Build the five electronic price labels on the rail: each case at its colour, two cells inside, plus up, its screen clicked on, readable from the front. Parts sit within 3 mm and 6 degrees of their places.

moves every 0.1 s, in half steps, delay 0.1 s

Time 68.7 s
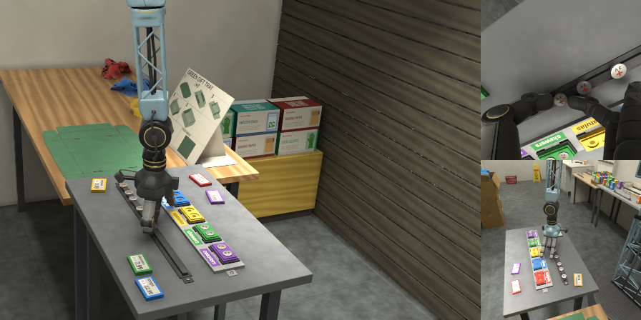C523 R465709610500600503508497600019t500477658i530619662m500520660r470622660e442526603

Rt500499500m500499500
Rt500500499i500504496m500497499r500501499
R500500500i500502499r500499501
R502492500t500501499i500501500m500497499r500498502
R507482505t500502499i500499500r500498502
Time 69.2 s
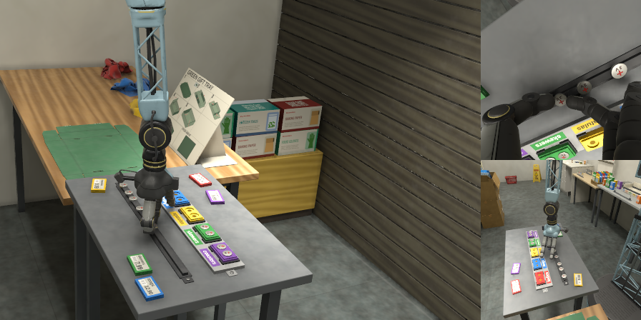C523 R465709610500600503508497600017t500478658i530618663m500518660r470620661e442526603

R527472517500510500500r500498502
R549468532500520500500i500499501
R573480547500524500500m500497499r500499501
R585494553500524500500i500503497
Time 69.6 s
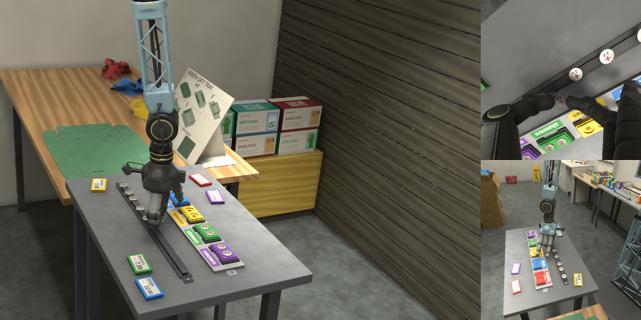C523 R470704614501600503515497599017t500478658i530613666m500518660r470617663e441523605

R584502553500524500500
R573504547500522500500e499534549
R549506532500514500500i500495503e499530536
R527510517
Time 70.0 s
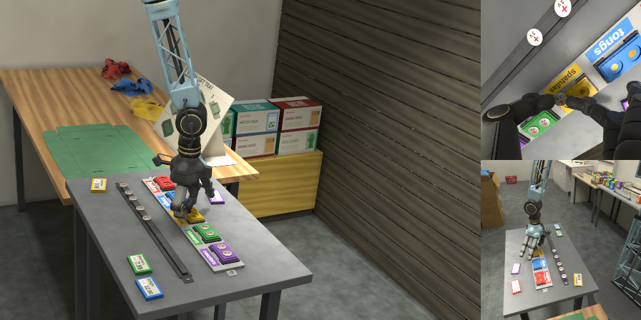C523 R488703624501600503532497595017t500478658i530616664m500518660r470617664e441528616

R511506504
hold
R498500502500500498500
hold
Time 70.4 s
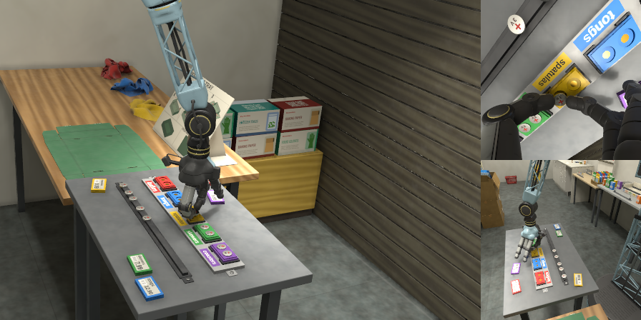C523 R492704627501600503534497594017t500478658i530611667m500518660r470617664e441531618

hold
R500504500
R498510500m500498499
R498510500t500501500m500499500
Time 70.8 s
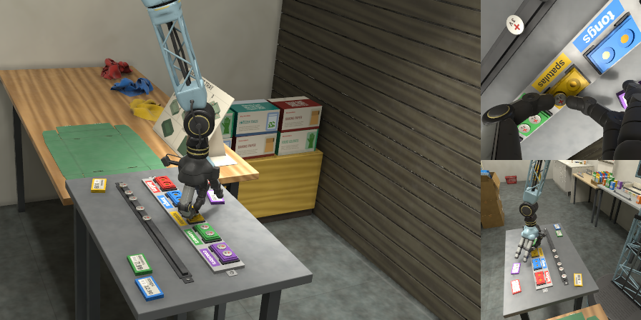C523 R492705627501600503534497594017t500478658i530611667m500518660r470617664e441532618

R500508500t500499500m500501500
hold
R500500500t500498500m500501500
R500490500m500502500
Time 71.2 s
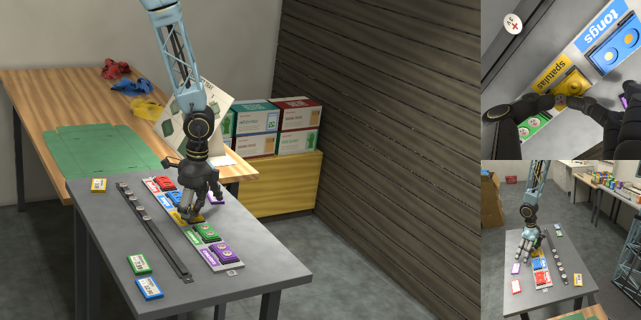C523 R491706627501600503535497594017t500478657i530611667m500519660r470617664e441533618

R496480499t500495501m500503500
R476478495500492500500t500497501i500505497m500504500r500503498
R453484491500484500500t500498500i500509493r500505496
R436490486500482500500i500510492r500506495
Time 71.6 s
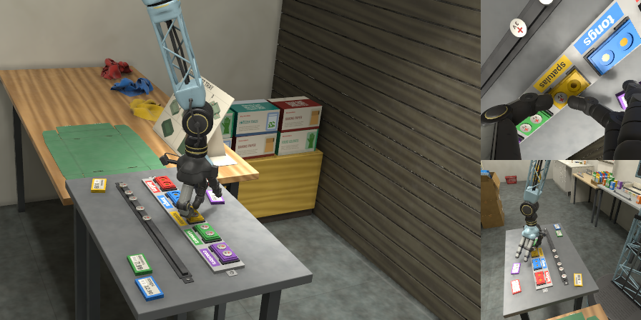C523 R489703626501600503532497595023t500475658i530612667m500522660r470617663e440529618

R422496483500482500500i500508494r500505496
R416500484500482500500i500505496r500503497
R418502484500482502500i500503498
R425506486500482502500r500503497
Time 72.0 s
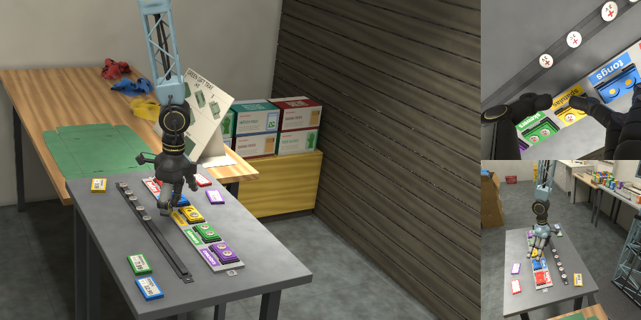C523 R474702623502600503519497598025t500475657i530623658m500523660r470623659e440522614

R439510486500484502500
R461514490500490500500
R480516496
R492510498r500504496
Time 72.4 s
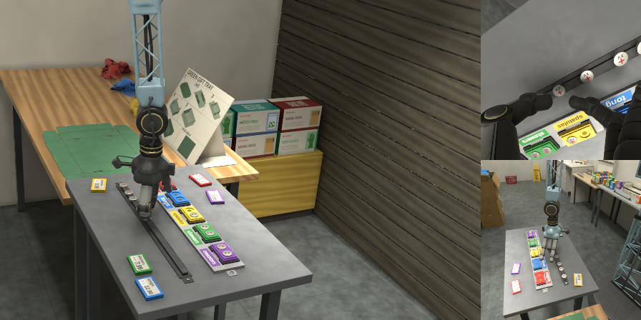C523 R461704621501600503508497600026t500474657i530625657m500523660r470622660e440521612

hold
hold
R500510498
R498520498t500502501m500498500r500503497
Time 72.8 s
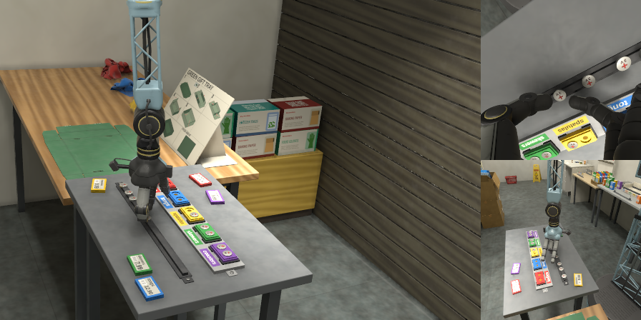C523 R460706621501600503507497600026t500474657i530625657m500523660r470622659e440522612

R498518500t500505501m500495500
R500510500t500505500m500495500r500503497
Rt500504500m500495500
Rt500503500m500495500
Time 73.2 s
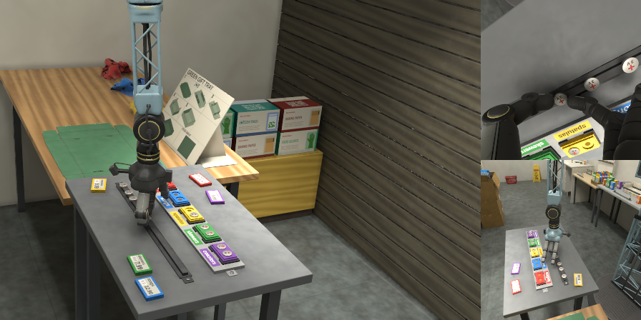C523 R459709620501600503508497600018t500478658i530625657m500519660r470621660e441526612

Rt500500499i500499501m500497498r500503498
R500498500i500496503r500499500
R500484500i500495505r500498502
R504468503500502500500t500502499i500495504m500497499r500494505
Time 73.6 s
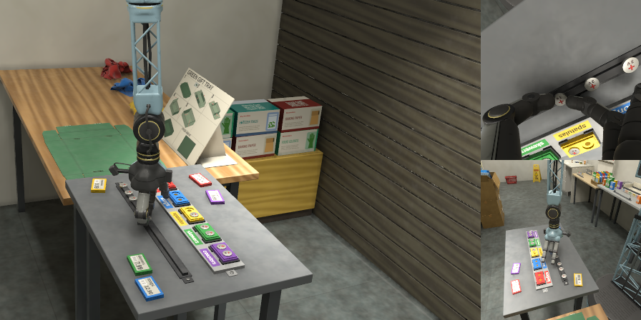C523 R459709620501600503508497600017t500478658i530623659m500518660r470621660e441526611

R526468513500510500500i500493505r500492506
R554482529500520502500i500494505r500496503
R581492542500524502500i500494504r500497502
R593498546500524500500i500495503r500497502
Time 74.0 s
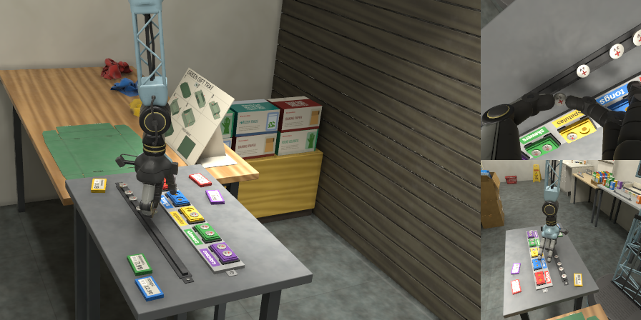C523 R465703623501600503515497599017t500478658i530615664m500518660r470614665e439522614

R587500545500524498500i500498501e498530544
R574504539500522498500i500499501r500497502e496530544
R552508528500514500500
R530510514
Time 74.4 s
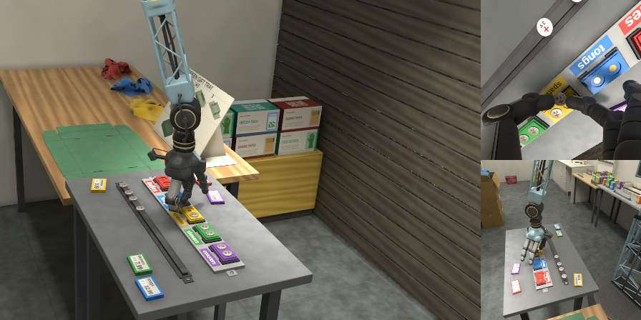C523 R484703632501600503533497594017t500478658i530612667m500518660r470612667e439527623

R511506504
hold
R498500500500500498500
hold
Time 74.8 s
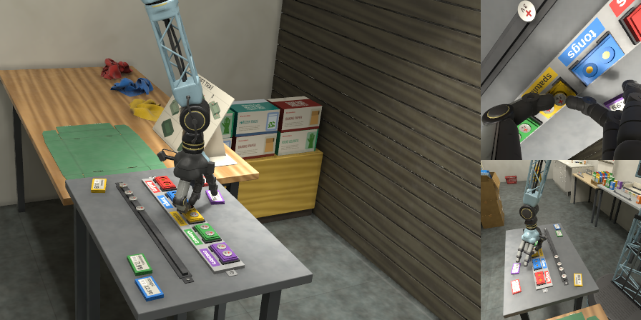C523 R488705634501600503535497594017t500478658i530611668m500518660r470611668e439531625

hold
R500504500
R502508500m500498499
R502510500t500501500m500499500
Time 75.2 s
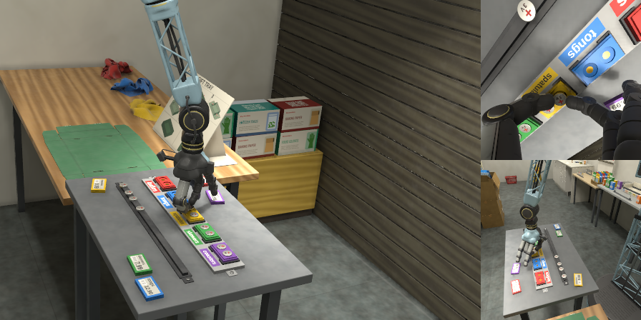C523 R488705634501600503535497594017t500478658i530611668m500518660r470611668e439531625

R500508500t500499500m500501500
hold
Rt500498500m500501500
R500490500t500498500m500502500
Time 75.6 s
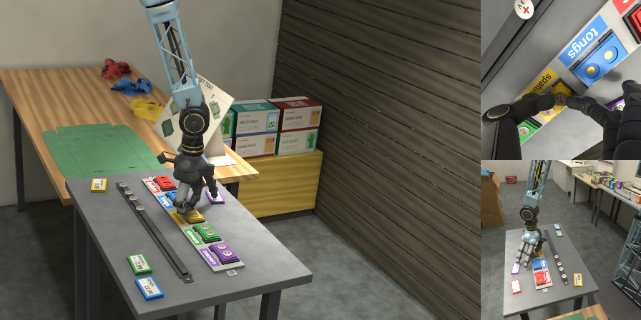C523 R488706634501600503535497594017t500478658i530611668m500518660r470611668e439532625

R496480499t500495500m500504500
R476478499500492500500t500497500i500505497m500504500r500505497
R449484498500484500500t500499500i500509493r500509493
R429490499500482500500i500510492r500510492
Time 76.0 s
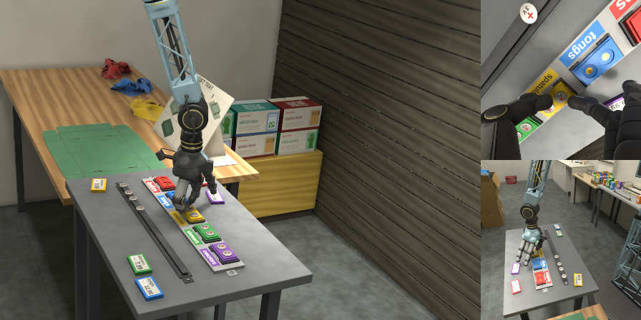C523 R486703634501600503533497594024t500474658i530612667m500522660r470612667e438528624

R415498496500482500500i500505496r500508493
R409500497500482500500i500509492
R409500497500482502500i500505496r500503497
R419504499500482502500i500505496
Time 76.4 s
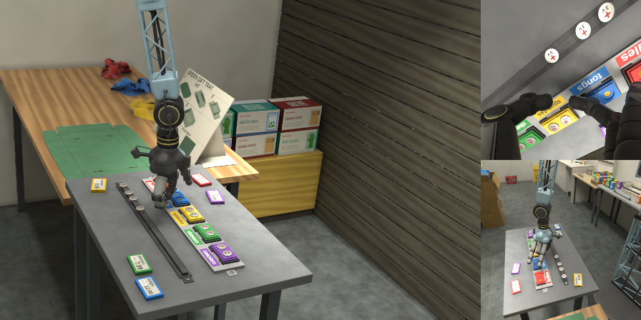C523 R468702634502600503519496598025t500475658i530620661m500523660r470623659e437522623

R433510499500482502500
R457514500r500501499
R478516498i500502498
hold
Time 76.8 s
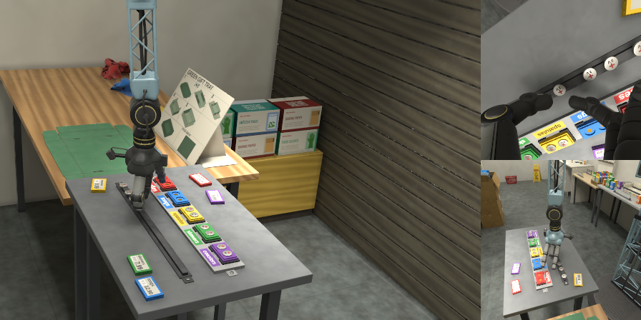C523 R454704634501600503508497600025t500475658i530623659m500523660r470624657e437521624

R498504500500500500500
hold
Ri500503497
hold
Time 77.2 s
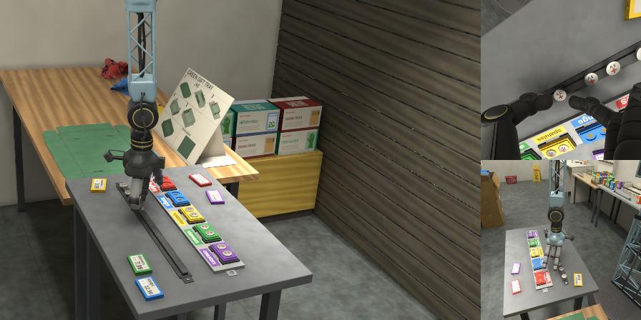C523 R453705634500600503508497600025t500475658i530623659m500523660r470624657e437522624

R500510500
R498520500t500502500i500502498m500498500
R498518500t500505500m500495500
R500510500m500495500
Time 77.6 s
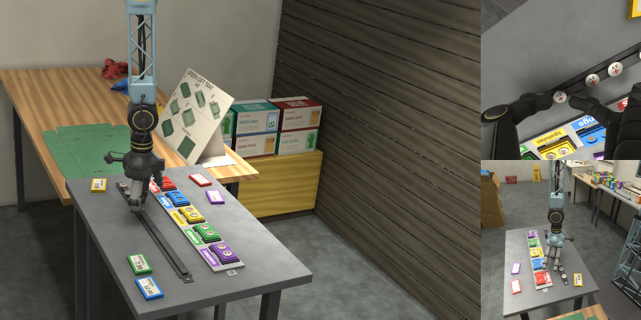C523 R453708634500600503508497600024t500475658i530622659m500523660r470624657e438524624

Rt500504500m500495500
Rt500503500m500495500
Rt500500499i500502498m500497498r500499502
R500500500i500499500r500496503
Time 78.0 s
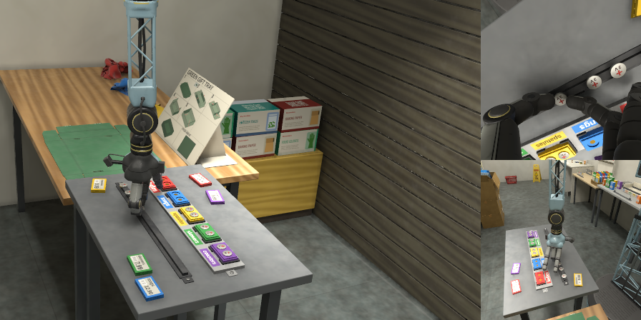C523 R453709634500600503508497600017t500478658i530622660m500518661r470624657e438525624

R502492500i500498502r500494505
R507482505t500502499i500498501m500497499r500492506
R525472517500510500500
R547472531500520500500i500500499r500495504
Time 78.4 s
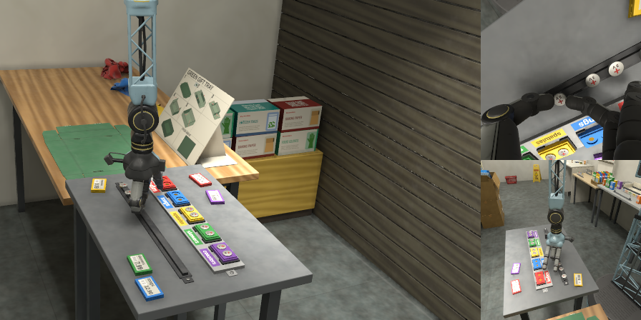C523 R454707634500600503508497600017t500477658i530617664m500517660r470619661e437523624

R573482547500524500500r500496503
R587494555500524500500i500504497r500496503
R583500555500524500500r500496503
R571504546500522500500e492532543
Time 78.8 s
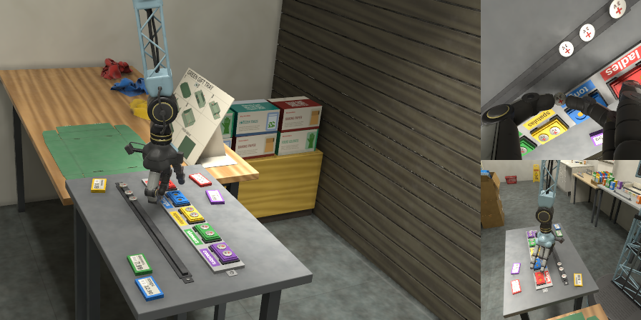C523 R468703643501600503524497597017t500478658i530612668m500518660r470613666e435523630

R547506531500514500500e494526531
R527508517e497516514
R511506506e501512504
R504502501
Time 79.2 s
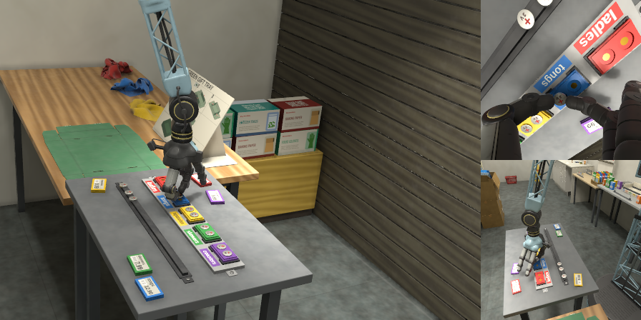C523 R479704650501600503535497594017t500478658i530614666m500518660r470611668e434529637

R500500500500500498500
hold
hold
R500502498
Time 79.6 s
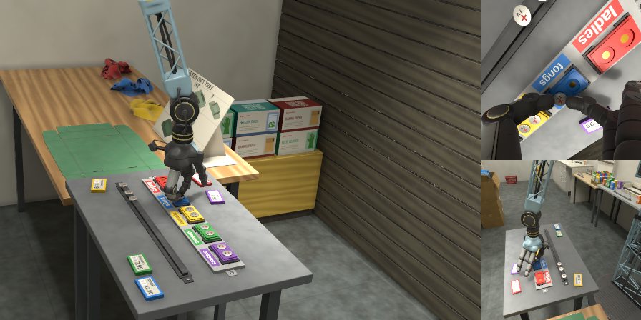C523 R479705650501600503535497594017t500478658i530615666m500518660r470610668e434529637

R500506498i500502499m500498499
R500510498t500501500i500501500m500499500
R500508498t500499500m500501500
hold
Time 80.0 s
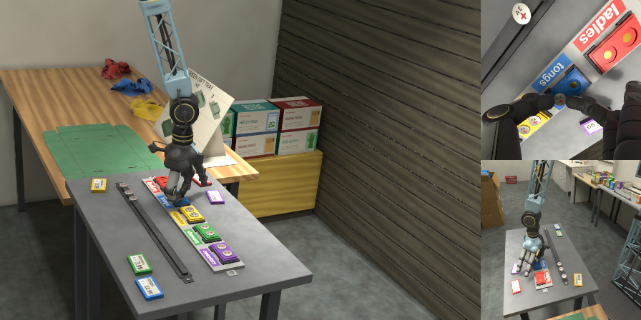C523 R480706650501600503535497594017t500478658i530615665m500518660r470610668e434530637

Rt500498500i500499501m500502500
R500490500t500498500
R496480501t500497500i500504497m500504500r500505496
R476480499500492500500t500498500i500507494m500504500r500510493
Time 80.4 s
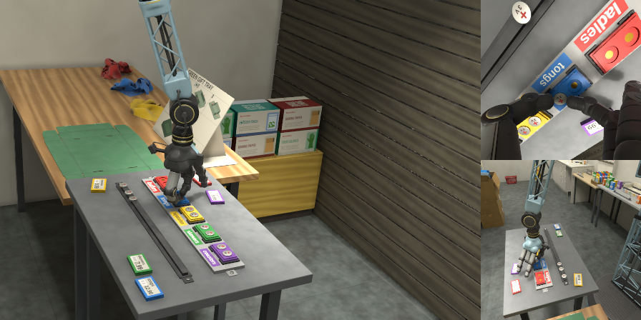C523 R480706650501600503535497594020t500476658i530614666m500519660r470610668e434530637

R450484496500484500500i500507494r500511492
R428492494500482500500r500508494
R416498494500482500500i500505496r500505496
R412500493500482502500
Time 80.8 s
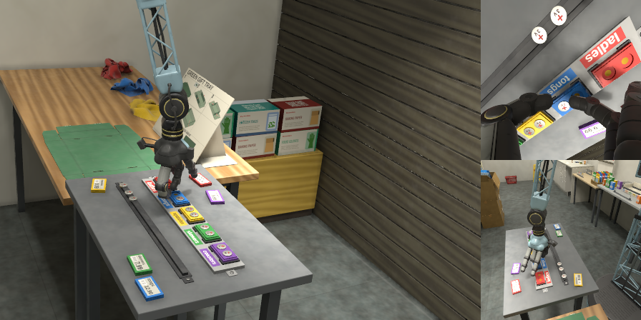C523 R470702649502600503526496597025t500475658i530618663m500523660r470622660e433524636

R412500493500482502500i500505496
R422504493500482500500i500503497
R436510496500484500500
R458514498500490502500i500503497
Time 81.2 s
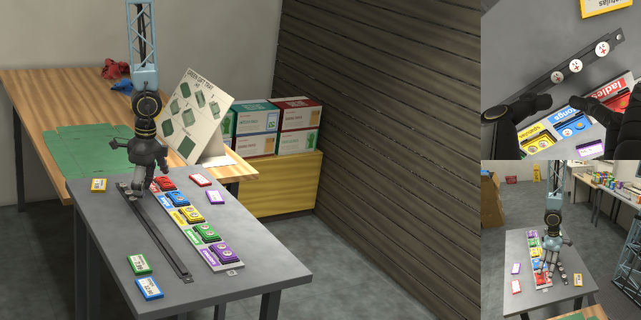C523 R454702648501600503514496599025t500474658i530623658m500523660r470624657e432520636

R478514498500496502500
R492510498
hold
hold
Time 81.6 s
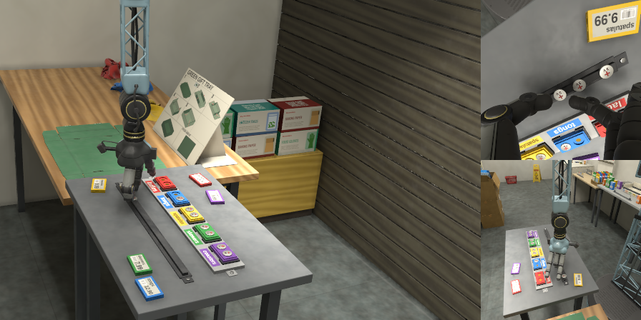C523 R445705648500600504507496600026t500474658i530622659m500523660r470624657e432522637

hold
R500510500
R500520500t500502500i500502498m500498500
R500518500t500505500m500495500
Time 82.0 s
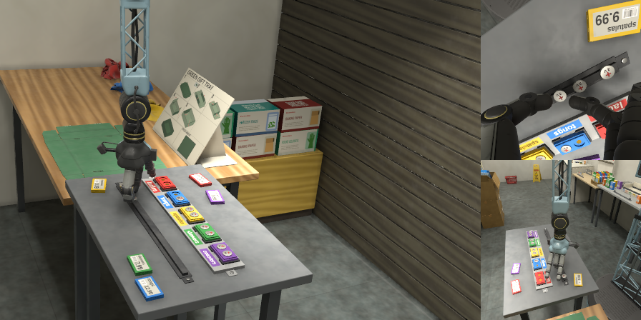C523 R445707648500600504508496600025t500474658i530622659m500523660r470624657e433522637

R498510500m500495500
R498504500t500504500i500503497m500495500
Rt500503500m500495500
Rt500499500i500503497m500498499
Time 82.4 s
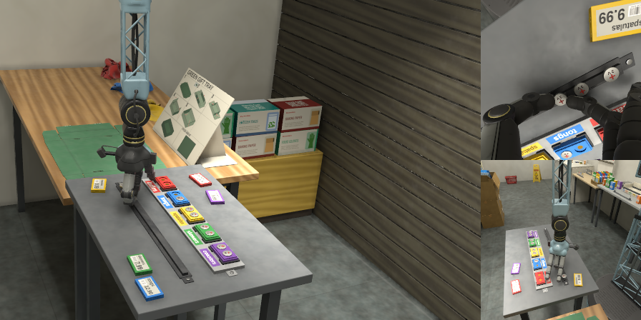C523 R445709648500600504508496600017t500478658i530621660m500519661r470624657e433525637

R500498500t500500499i500501499m500497498r500497502
R500484500i500499501r500495504
R506468501500502500500t500502499i500498502m500497499r500495504
R529470510500510500500i500498501r500499501
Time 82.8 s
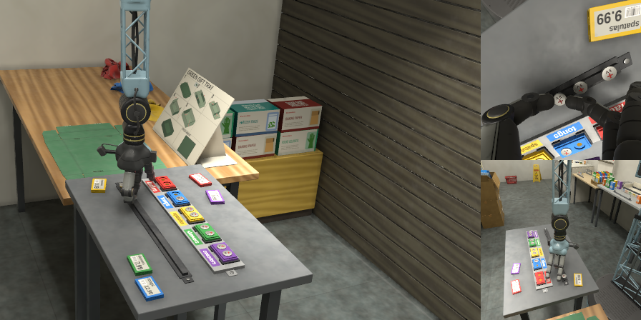C523 R446706648500600504508496600017t500477658i530619662m500517660r470617664e433524637

R557482521500520500500i500498501r500501499
R586492531500524500500i500498501
R599498535500524500500t500503499i500495504
R594500532500524500500i500494504r500498501e494528529
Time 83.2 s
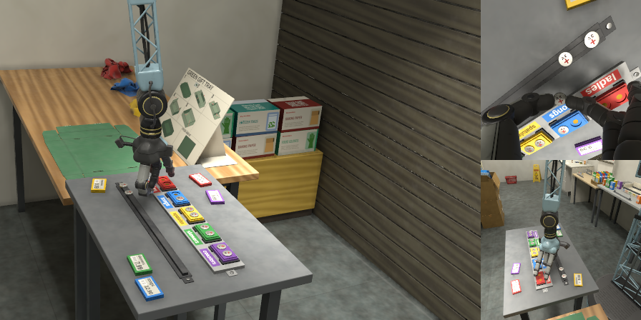C523 R460703653501600503522497597016t500478658i530616664m500517660r470616664e432521638

R580502528500522500500r500496503e495530527
R555506521500514498500
R533508510t500502499r500496503
R512506502r500498501
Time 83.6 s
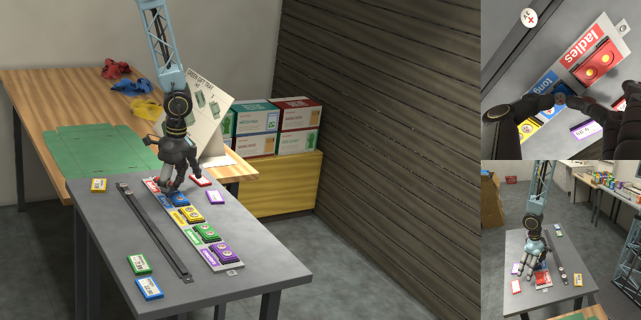C523 R475704658501600503535497594016t500478658i530610668m500518661r470613666e431527643

hold
hold
R500500500r500499500
hold
R502504498
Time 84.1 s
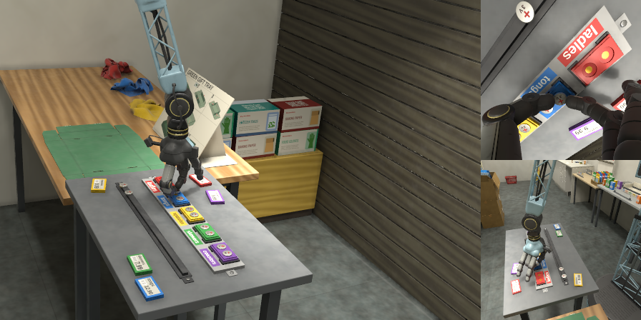C523 R476704658502600503535496594016t500478658i530610668m500518661r470611667e431529643

R502508498
R500510498t500501500m500499500
R500508498t500499500m500501500
hold
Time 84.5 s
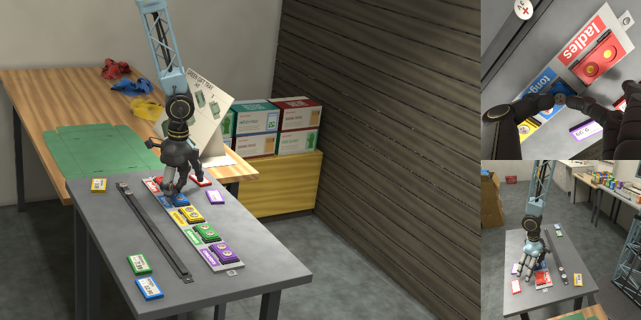C523 R476706658502600503535496594016t500478658i530610668m500518661r470610668e431530643

R498500500t500498500m500502500
R498492500t500498500m500502500
R496482501t500496500m500504500
R476478499500492500500i500505496m500504500r500506497
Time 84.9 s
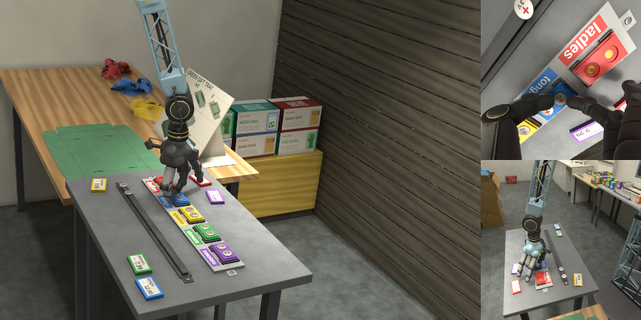C523 R476706658502600503535496594019t500477658i530610668m500519661r470610668e431530643

R449482498500484500500t500499500i500510493r500509494
R427492496500482502500i500510493r500510492
R415496498500482502500i500508494r500508494
R409500497500482500500i500505496m500500499r500506495
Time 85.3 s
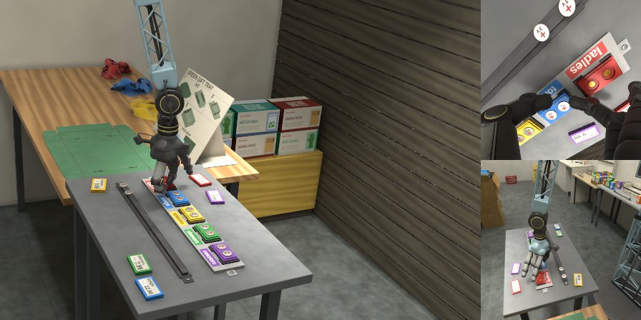C523 R466702657501600503526496596025t500475658i530619662m500523661r470618662e430524642

R409500499500482500500
R419504497500482500500i500502498
R433510497500482502500r500501499
R457516500500488502500
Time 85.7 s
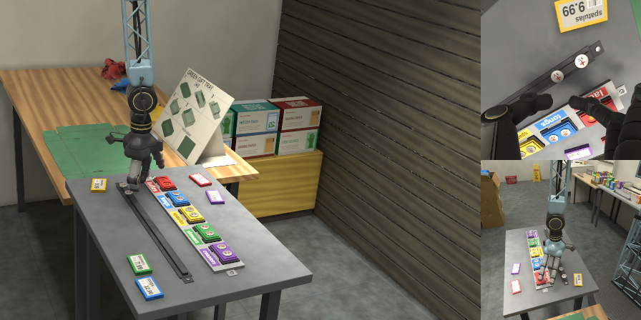C523 R447702657501600504512496599025t500475658i530624658m500523660r470624658e428520643

R478516500
R492510498
hold
hold
